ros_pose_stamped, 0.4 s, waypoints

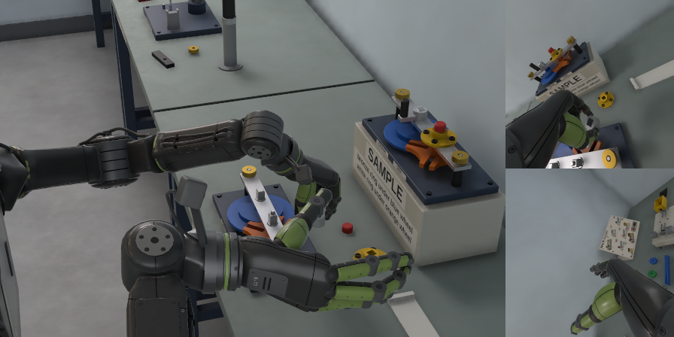R 489 -225 482, 90 44 4, 43 -88 -21, 96, tips 15 -12 123, 21 106 124, 4 106 125, -13 107 122, -28 104 102. L 619 267 128, 0 1 -100, -97 -23 0, 11, tips 16 -30 124, 16 -66 125, 6 -45 63, -10 -43 56, -22 -42 51. Base. Camera 195 -889 1027, 21 81 -54, 96 -26 -1
right_pose: {position: {x: 0.4889, y: -0.2251, z: 0.4823}, orientation: {x: -0.689, y: -0.082, z: -0.680, w: 0.236}}
right_gripper: {position: 0.0960}
right_thumb: {thumb_x: 0.0149, thumb_y: -0.0120, thumb_z: 0.1231}
right_index: {index_x: 0.0211, index_y: 0.1056, index_z: 0.1242}
right_middle: {middle_x: 0.0039, middle_y: 0.1063, middle_z: 0.1253}
right_ring: {ring_x: -0.0125, ring_y: 0.1067, ring_z: 0.1216}
right_little: {little_x: -0.0282, little_y: 0.1044, little_z: 0.1022}
left_pose: {position: {x: 0.6193, y: 0.2672, z: 0.1277}, orientation: {x: -0.785, y: 0.619, z: 0.003, w: 0.004}}
left_gripper: {position: 0.0109}
left_thumb: {thumb_x: 0.0160, thumb_y: -0.0298, thumb_z: 0.1240}
left_index: {index_x: 0.0165, index_y: -0.0665, index_z: 0.1252}
left_middle: {middle_x: 0.0063, middle_y: -0.0449, middle_z: 0.0630}
left_ring: {ring_x: -0.0103, ring_y: -0.0431, ring_z: 0.0560}
left_little: {little_x: -0.0220, little_y: -0.0419, little_z: 0.0509}
base: {forward: 0.0000, left: 0.0000, turn_left: 0.000}

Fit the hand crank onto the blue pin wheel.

right_pose: {position: {x: 0.4888, y: -0.2237, z: 0.4825}, orientation: {x: -0.689, y: -0.083, z: -0.680, w: 0.236}}
left_pose: {position: {x: 0.5815, y: 0.3743, z: 0.1461}, orientation: {x: -0.890, y: 0.456, z: 0.003, w: 0.004}}
left_gripper: {position: 0.0000}
left_thumb: {thumb_x: 0.0180, thumb_y: -0.0490, thumb_z: 0.1178}
left_index: {index_x: 0.0188, index_y: -0.0457, index_z: 0.1182}
left_ring: {ring_x: -0.0106, ring_y: -0.0426, ring_z: 0.0555}
left_little: {little_x: -0.0216, little_y: -0.0419, little_z: 0.0508}
